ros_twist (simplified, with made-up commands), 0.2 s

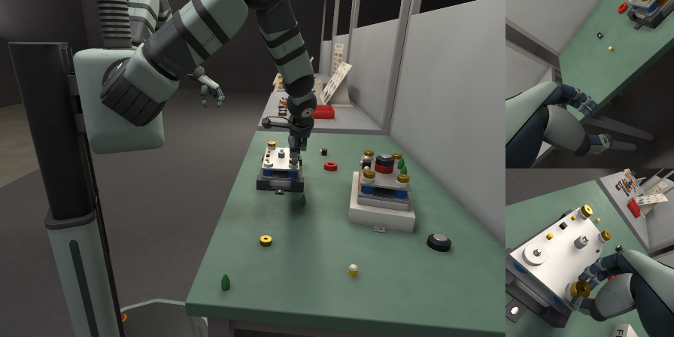R 477 -121 941, 0 0 -100, 53 85 0, 18, tips 12 24 104, 21 55 105, 5 54 105, -8 35 48. L 374 388 1016, 0 0 -100, -94 34 -1, 37, tips 12 -15 105, 20 -64 105, 5 -64 105, -8 -34 55. Base. Camera 53 -863 1248, 34 86 -37, 93 -37 1

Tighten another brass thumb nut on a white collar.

right_twist: {linear: {x: -0.004, y: 0.005, z: 0.000}, angular: {x: 0.02, y: 0.03, z: -1.98}}
right_gripper: {position: 0.003}
right_thumb: {thumb_x: 0.000, thumb_y: 0.000, thumb_z: 0.000}
right_index: {index_x: 0.000, index_y: 0.000, index_z: 0.000}
right_middle: {middle_x: 0.000, middle_y: 0.000, middle_z: 0.000}
right_ring: {ring_x: 0.000, ring_y: 0.000, ring_z: 0.000}
left_twist: {linear: {x: 0.000, y: 0.000, z: 0.000}, angular: {x: 0.00, y: 0.00, z: 0.00}}
left_gripper: {position: 0.037}
left_thumb: {thumb_x: 0.000, thumb_y: 0.000, thumb_z: 0.000}
left_index: {index_x: 0.000, index_y: 0.000, index_z: 0.000}
left_middle: {middle_x: 0.000, middle_y: 0.000, middle_z: 0.000}
left_ring: {ring_x: 0.000, ring_y: 0.000, ring_z: 0.000}
cmd_vel: {linear: {x: 0.000, y: 0.000}, angular: {z: 0.00}}
